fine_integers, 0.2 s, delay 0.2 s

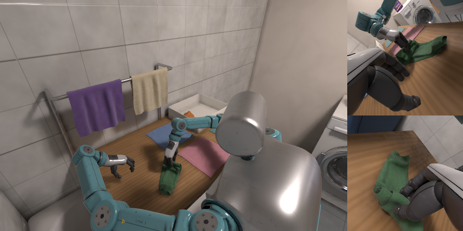R 489 -41 48, 1 -5 -100, -13 99 -5, 10, tips 14 29 125, 21 54 126, 4 54 125. L 588 183 97, -6 -19 -98, 31 93 -20, 46, tips 15 -16 124, 21 -77 125, 4 -77 125. Base. Camera 30 456 762, 57 -64 -51, -75 -66 -1
48876,-4123,4829,-2089,31274,-724,970,1440,2921,12503,2126,5359,12604,426,5424,12548,58825,18257,9730,-4956,-30525,3100,4587,1531,-1630,12437,2095,-7710,12544,391,-7725,12530,0,0,0

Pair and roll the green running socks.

48951,-4261,5249,-2789,30634,-4505,0,1550,4036,12221,2075,4685,12380,463,5057,12358,58829,18267,9722,-4955,-30529,3109,4658,1498,-1613,12476,2072,-7791,12536,391,-7734,12533,-2,-2,0
